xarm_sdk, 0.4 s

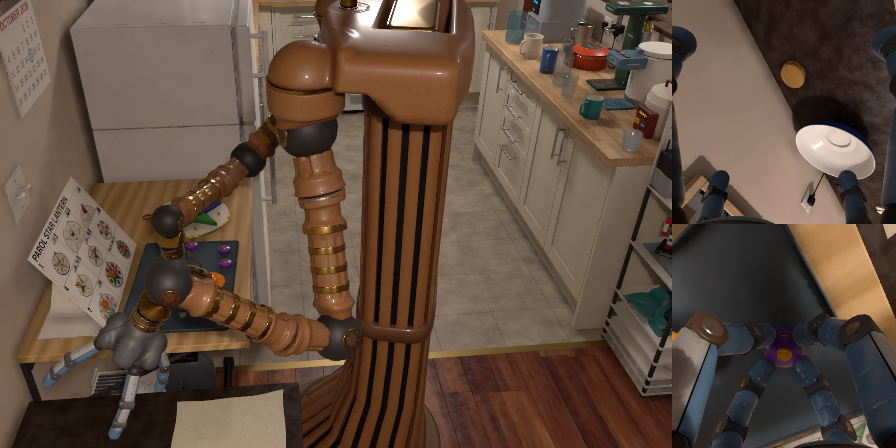R 463 163 40, 0 0 -100, 91 41 0, 31, tips 0 -25 178, 25 0 177, 0 26 178, -26 0 178. L 414 627 245, 52 12 -85, -69 -53 -50, 195, tips 0 110 179, 110 0 179, 0 -110 179, -110 0 179. Base. Camera -169 1426 1192, 13 -83 -55, -99 -16 0
right.set_servo_cartesian([463.4, 162.6, 39.6, 180.0, 0.0, 114.1])
right.set_gripper_position(135)
right.move_thumb(0.0, -24.9, 177.6)
right.move_index(25.3, -0.3, 177.4)
right.move_middle(0.4, 25.8, 177.7)
right.move_ring(-25.5, 0.0, 177.6)
left.set_servo_cartesian([413.5, 627.3, 245.2, -149.6, -10.8, -58.9])
left.set_gripper_position(850)
left.move_thumb(0.0, 109.8, 178.8)
left.move_index(109.8, 0.0, 178.8)
left.move_middle(0.0, -109.8, 178.8)
left.move_ring(-109.8, 0.0, 178.8)
base.move(0.0, 0.0, 0.0)

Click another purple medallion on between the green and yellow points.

right.set_servo_cartesian([473.8, 125.4, 88.9, 168.0, -3.7, 115.3])
right.set_gripper_position(70)
right.move_thumb(0.0, -4.9, 166.9)
right.move_index(-3.0, -0.1, 160.9)
right.move_middle(0.1, -3.5, 160.4)
right.move_ring(3.6, -0.2, 160.3)
left.set_servo_cartesian([413.1, 626.6, 245.7, -149.5, -10.7, -58.9])
left.move_ring(-109.9, 0.0, 178.8)
base.move(-0.1, -0.1, 0.0)
